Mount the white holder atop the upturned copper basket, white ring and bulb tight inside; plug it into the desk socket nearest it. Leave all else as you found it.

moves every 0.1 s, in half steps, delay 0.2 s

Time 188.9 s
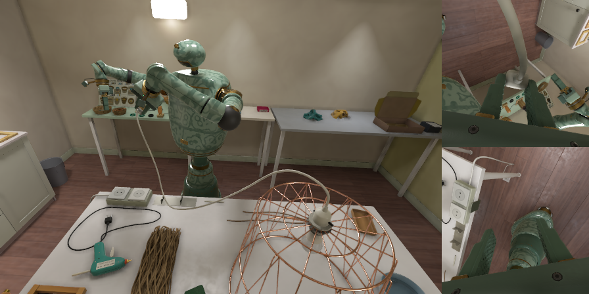C530 R341610533506596473446526580054e350578616 L416583461449578536421441516027e510572431

R500500502 L468588483478484474500
L472590484478484474500
L476590486477484476500
L479592489477484476500
L483596489475486476500
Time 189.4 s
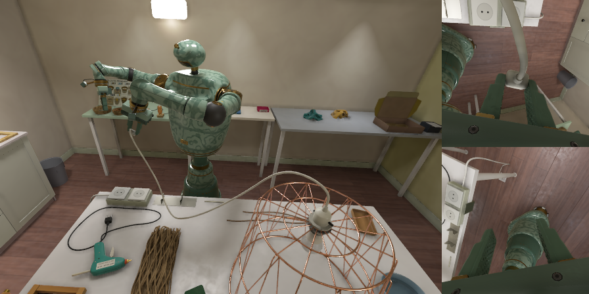C530 R339611534506596474446525580054e351577617 L407608456467594512407465513027e496570434

L488598488475486478500
L493600491473486480500
L497602491471486479500
L499602494470488481500
L503602494470490485500
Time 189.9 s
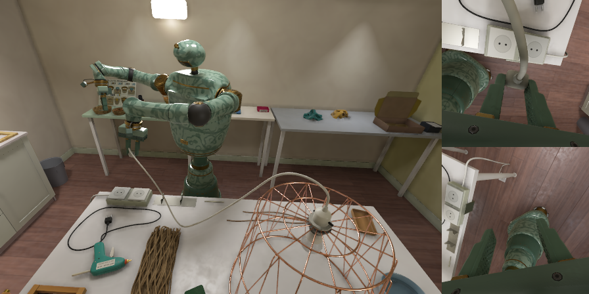C530 R339611534506596474446525580054e351577617 L404636453487598485401488506027e481574440

L505600495468492487500
L507596495465494489500
L507584495467498493500e456544534
L507572497470500497500e467544529
L507558497474502498500e474536526
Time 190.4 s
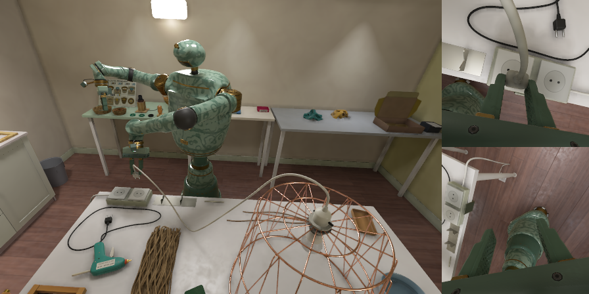C530 R339611534506596474446525580054e351577617 L405662451500589455400500501027e467584449

L505544497478502499500
L504528499486502500500
hold
hold
hold
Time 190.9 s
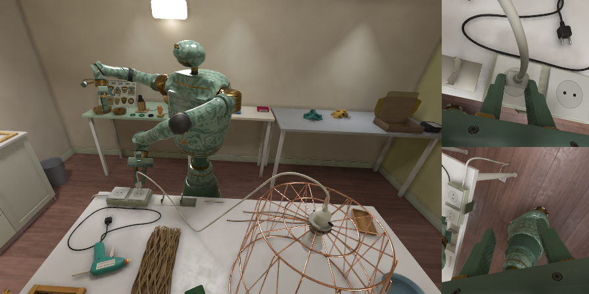C530 R339611534506596474446525580054e351577617 L406672450499581441400501502027e462591454

hold
hold
L498502500
L498506498
L498510498
L497510495
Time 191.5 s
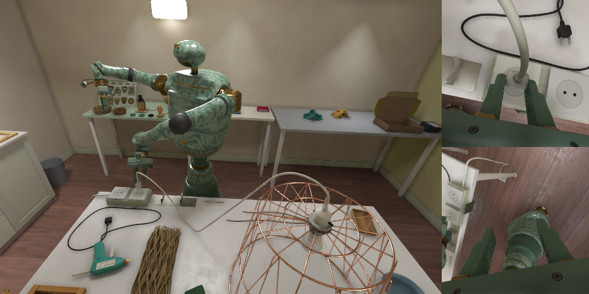C530 R339611534506596474446525580054e351577617 L406673449500581441400501502027e462591454

L497508495
L496508497498502500500
L498508498
L498508498
L500508498
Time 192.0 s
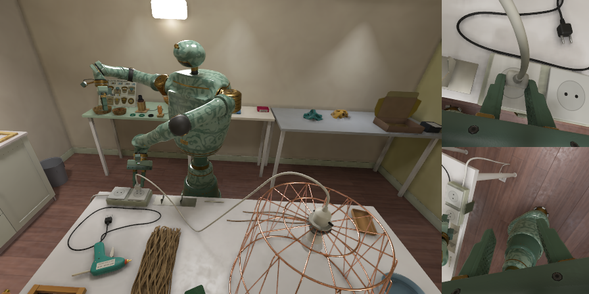C530 R339611534506596474446525580054e351577617 L405676448499581441400501503027e462593455

L500510500
L500510500
L502508500
L502508500
L500510500
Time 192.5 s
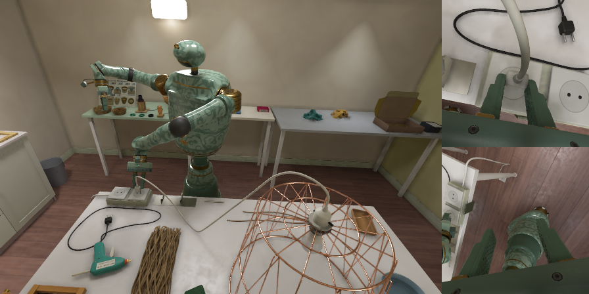C530 R339611534506596474446525580054e351577617 L405678448499581441400501502027e461596456

L500508500
hold
hold
hold
L500508500
L500512500
